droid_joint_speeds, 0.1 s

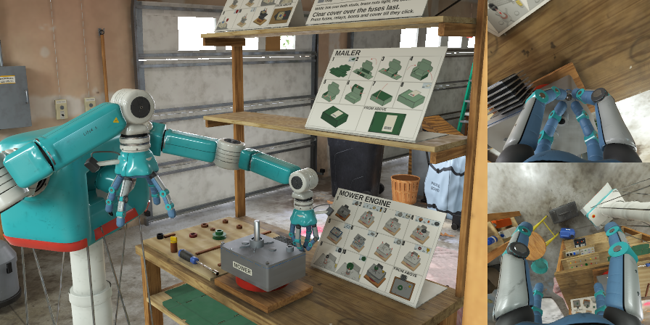R joints 73 75 -39 111 107 -113 -33, 389 -326 444, 0 1 -100, 0 100 1, 126, tips 0 -73 123, 72 0 123, 0 72 123, -72 0 123. L joints 73 32 -70 43 83 -80 -169, 610 267 161, 1 0 -100, 97 -23 0, 15, tips 0 15 123, 14 0 122, 0 -13 122, -14 0 123. Torso joints 639. Base. Camera 906 -1187 751, -31 93 -21, 95 32 -2

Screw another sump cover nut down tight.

[0.00, -0.01, 0.00, -0.01, -0.01, 0.00, -0.01, 0.00, 0.000, 0.000, 0.000, 0.000, 0.000, 0.000, 0.000, 0.000, 0.000, 0.000, 0.000, 0.000, 0.00, -0.02, 0.00, -0.03, 0.00, 0.00, -0.02, 0.82, 0.000, 0.000, 0.000, 0.000, 0.000, 0.000, 0.000, 0.000, 0.000, 0.000, 0.000, 0.000, 0.000, 0.000, 0.000, 0.00]
